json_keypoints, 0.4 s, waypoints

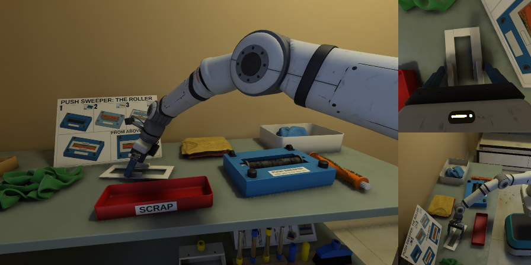R 740 460 30, 18 47 -87, 93 -36 0, 98. Base. Camera 107 379 316, 93 -24 -27, -26 -97 -3
{"arm": {"points": [718.6, 403.6, 133.4, 684.6, 480.9, 29.8, 794.7, 439.0, 29.4]}, "base": [0.0, 0.0, 0.000]}

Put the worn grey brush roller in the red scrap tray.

{"arm": {"points": [718.3, 403.2, 148.2, 684.2, 480.4, 44.5, 794.5, 438.3, 44.0]}, "base": [0.2, 0.0, 0.000]}
